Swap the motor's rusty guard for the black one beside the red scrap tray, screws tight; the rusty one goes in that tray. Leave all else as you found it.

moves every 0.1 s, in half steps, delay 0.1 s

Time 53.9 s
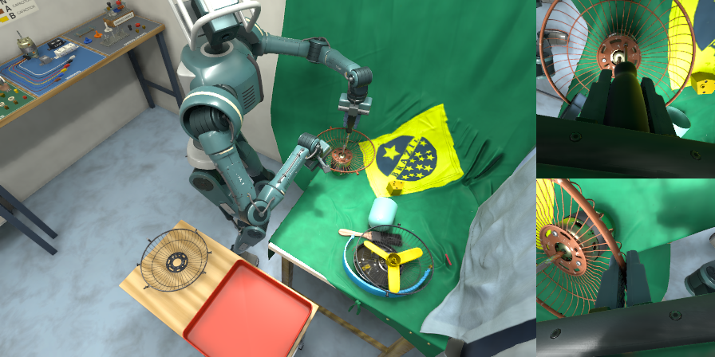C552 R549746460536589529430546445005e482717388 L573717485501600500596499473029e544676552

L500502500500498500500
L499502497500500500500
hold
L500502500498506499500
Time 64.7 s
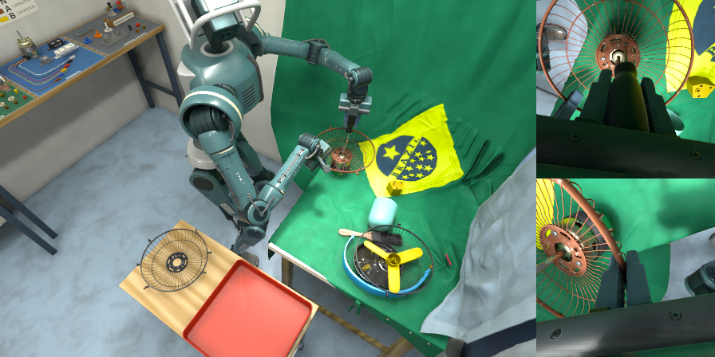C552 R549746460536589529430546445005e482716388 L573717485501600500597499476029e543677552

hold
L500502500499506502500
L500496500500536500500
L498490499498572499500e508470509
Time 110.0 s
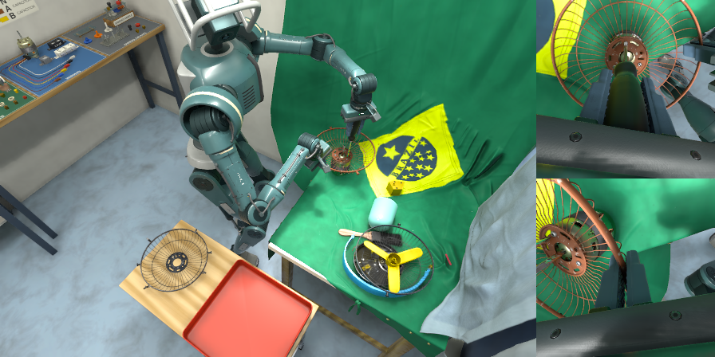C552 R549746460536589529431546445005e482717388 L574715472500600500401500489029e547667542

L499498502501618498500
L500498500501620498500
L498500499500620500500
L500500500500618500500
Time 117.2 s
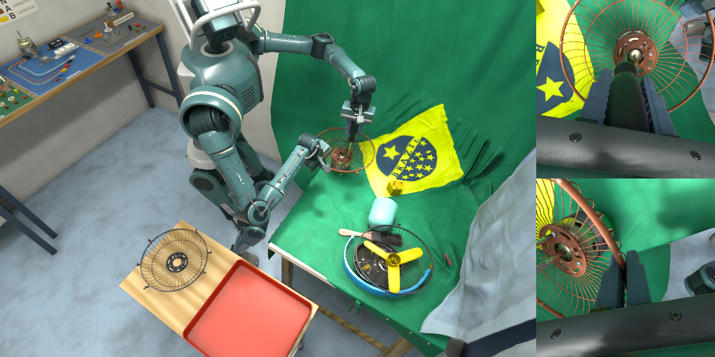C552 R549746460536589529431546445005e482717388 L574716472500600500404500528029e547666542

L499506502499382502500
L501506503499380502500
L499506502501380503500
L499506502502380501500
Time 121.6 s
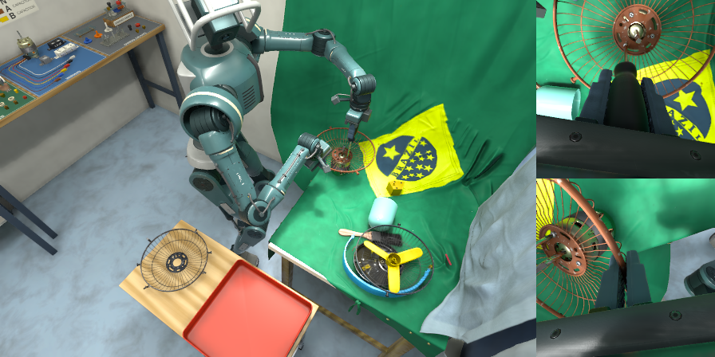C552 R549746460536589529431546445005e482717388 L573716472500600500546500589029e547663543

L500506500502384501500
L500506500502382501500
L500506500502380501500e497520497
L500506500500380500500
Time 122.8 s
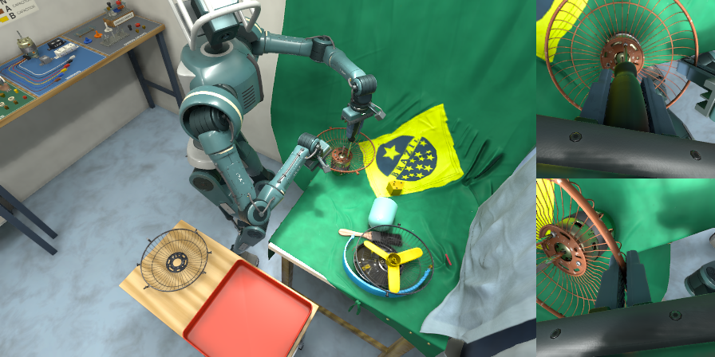C552 R549746460536589529431546445005e482716388 L574716472500600500418500442029e547668542

L499506502499380502500
L499506502501382503500
L499506502501380503500
L499506502501380503500
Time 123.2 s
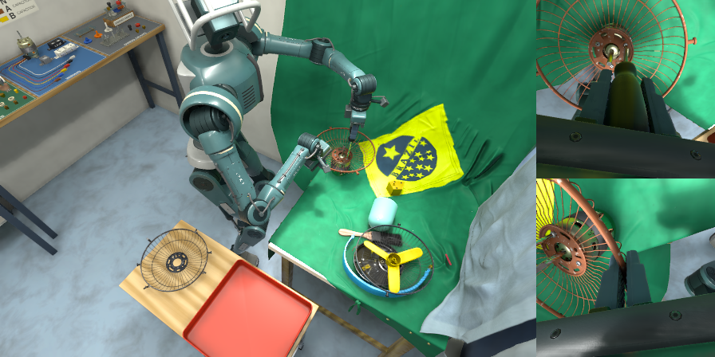C552 R549746460536589529431546445005e482716388 L574716472500600500493500400029e546671542

L499506502500380500500
L497506501502380501500e494522498
L500506500501382503500
L500504500499394502500
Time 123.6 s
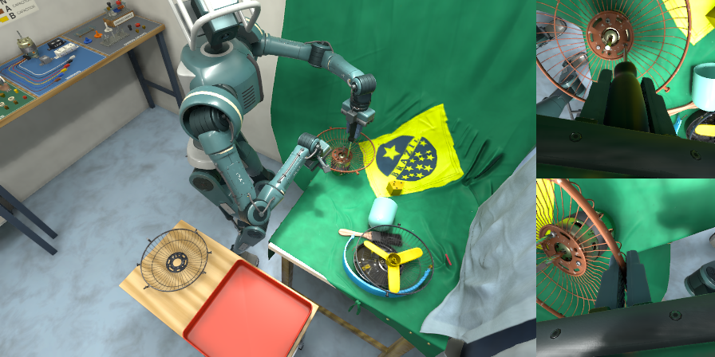C552 R549746460536589529431546445005e482717388 L574716472500600500574500433029e546674541

L500502500500412500500
L500502500500446500500
L500502500
hold
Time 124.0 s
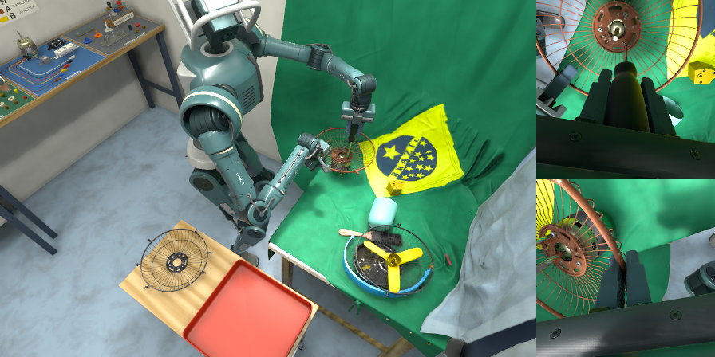C552 R549746460536589529431546445005e482717388 L574716472500600500598500479029e545676540

hold
L500490500
L498480499500508500500
L496480501500536500500
L494488500500564500500e506474508
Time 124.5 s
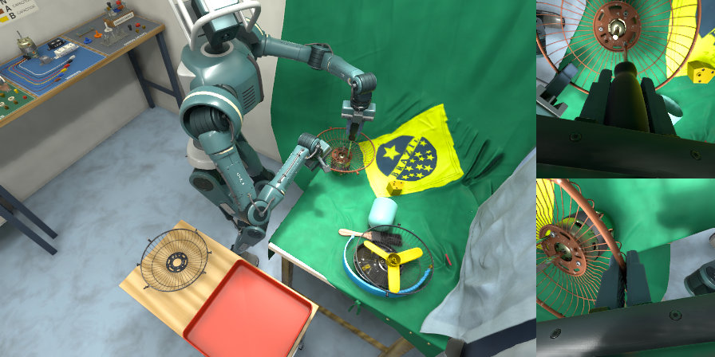C552 R549746460536589529431546445005e482717388 L574714472500600500597500477029e545675540

L492494499501584498500e506470513
L489498501499598497500
L491498501498602499500
L491498501500604500500
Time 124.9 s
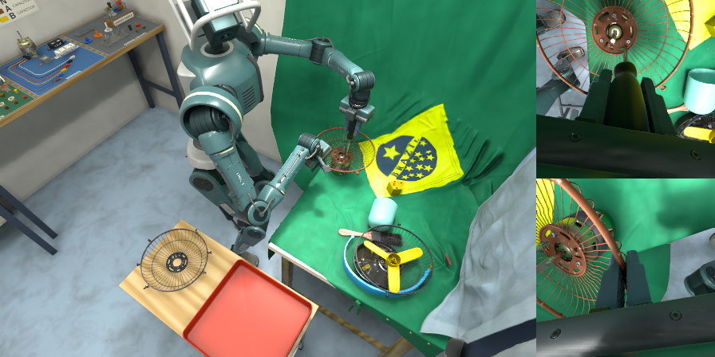C552 R549746460536589529431546445005e482717388 L572713472500600500567499426029e546671542

L491498501501604498500
L491498501501602498500
L491498503500602500500
L491498503500604500500
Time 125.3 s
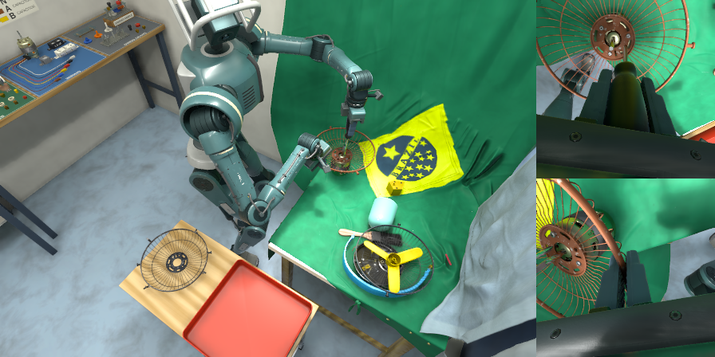C552 R549746460536589529431546445005e482717388 L570713473500600500495500400029e547668543

L491498503498604499500
L492498504499604497500
L492496504499604497500
L492496504500604500500
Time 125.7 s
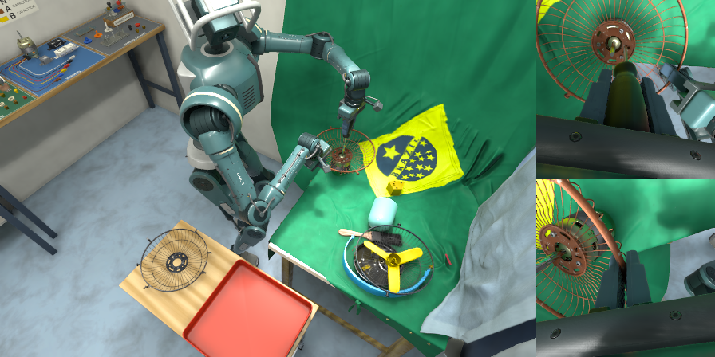C552 R549746460536589529431546445005e482717388 L568712474500600499426500433029e547666545

L492498504500604500500
L492500506501602498500
L492498506501604498500
L494496506500604500500
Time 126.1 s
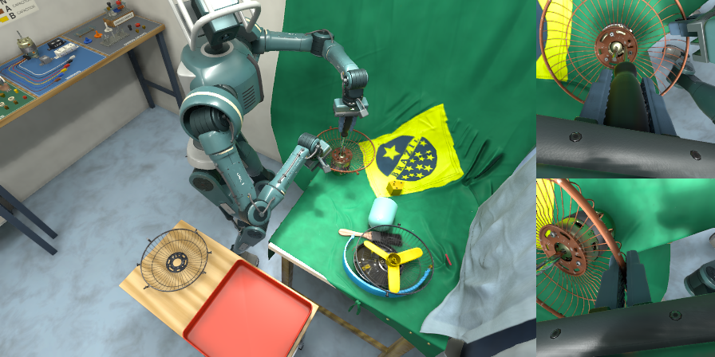C552 R549746460536589529431546445005e482717388 L566712474500600500400500505029e547665547

L494498506500602500500
L494498506498604499500
L494498506498604499500
L494498506501602498500
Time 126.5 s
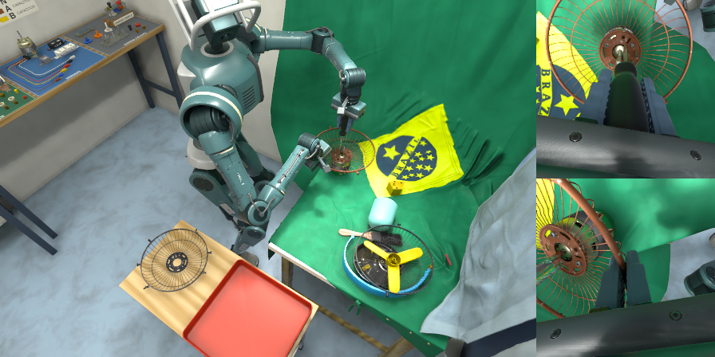C552 R549746460536589529431546445005e482717388 L565712476500600499433501574029e547663549

L494498506501602498500
L494498506500604500500
L495498509500604500500
L495498509501600498500
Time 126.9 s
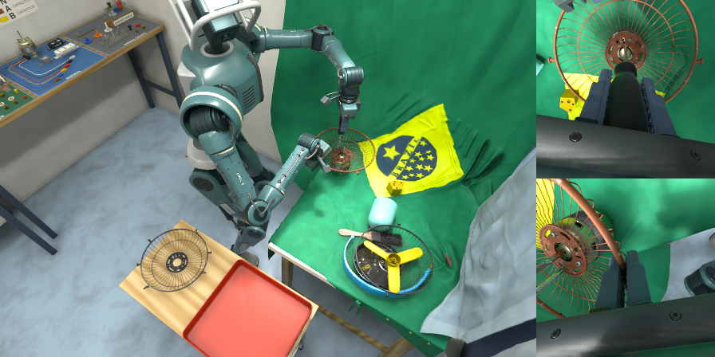C552 R549746460536589529431546445005e482717388 L564711477500600500505500600029e547662550

L496498507501580498500
L496498505500558500500
L499498502500532500500
hold
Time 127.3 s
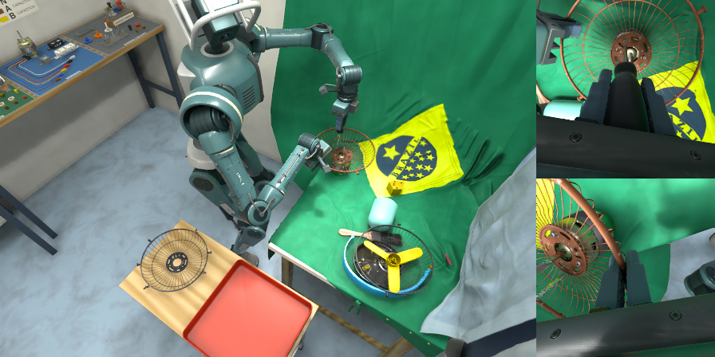C552 R549746460536589529431546445005e482717388 L563711479500600500562500579029e547661552

L500500500
hold
hold
L498508499
L499514497
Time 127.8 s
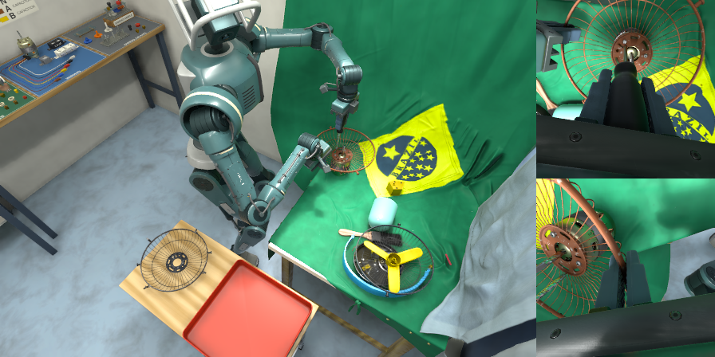C552 R549746460536589529431546445005e482717388 L563711479500600500565500576029e547661552

L499518497
L500518500
L500514500
L500510500500494500500
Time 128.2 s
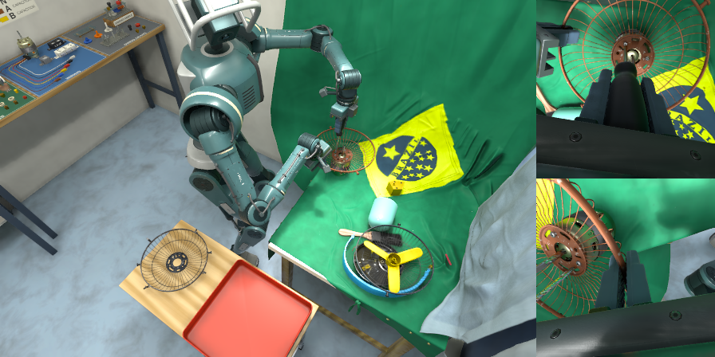C552 R549746460536589529431546445005e482717388 L563715479500600500565500576029e546663552

L498512499500464500500
L498512499500430500500
L500506500500404500500
L500506500499388502500
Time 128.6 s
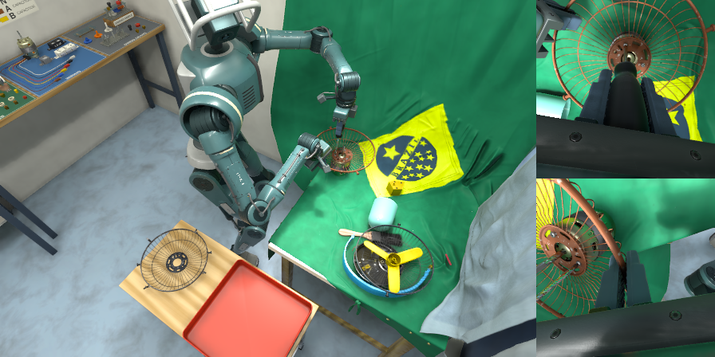C552 R549746460536589529431546445005e482717388 L562717478501600500534500594029e546665552

L500506500499382502500
L500506500500380500500
L500506500500380500500
L500506500499382502500
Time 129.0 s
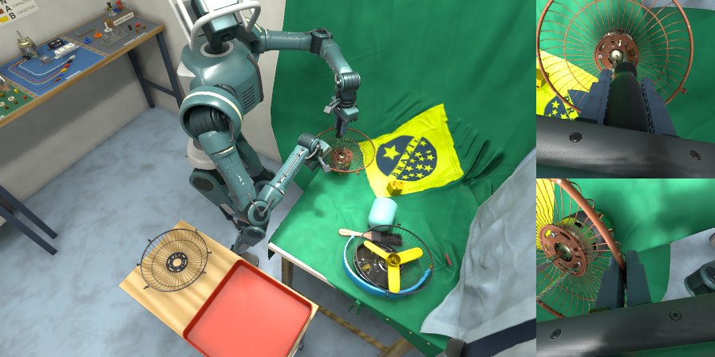C552 R549746460536589529431546445005e482717388 L563717478501600500448500586029e546666551

L500506500499380502500
L500506500500382500500
L500506500500382500500
L500506500499380502500
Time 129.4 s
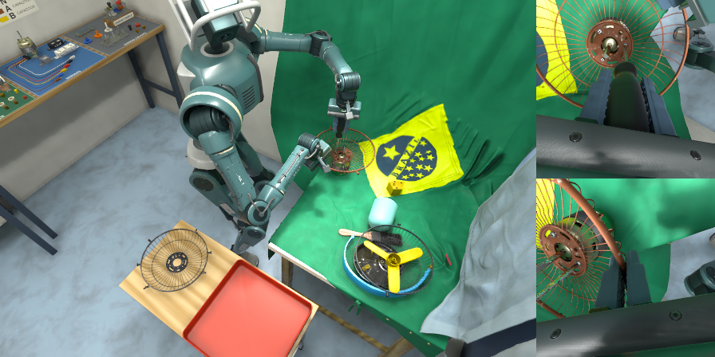C552 R549746460536589529431546445005e482717388 L563717478501600500401500513029e546668551

L500506500499380502500
L500506500501380503500e496524494
L500506500501382503500
L499506502500382500500
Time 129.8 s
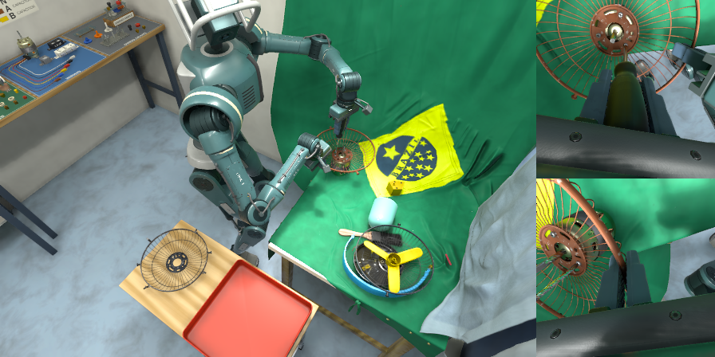C552 R549746460536589529431546445005e482717388 L563717478500600500428500430029e545671550

L497506501500382500500
L500506500499382502500
L500506500499380502500
L498506499499380502500e500500500
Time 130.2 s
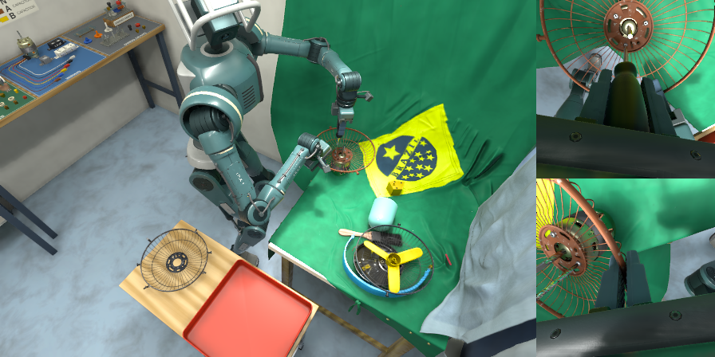C552 R549746460536589529431546445005e482717388 L563717478500600500510500400029e545675550

L498506499499382502500
L500506500499384502500
L500506500499388502500
L498504499499398502500
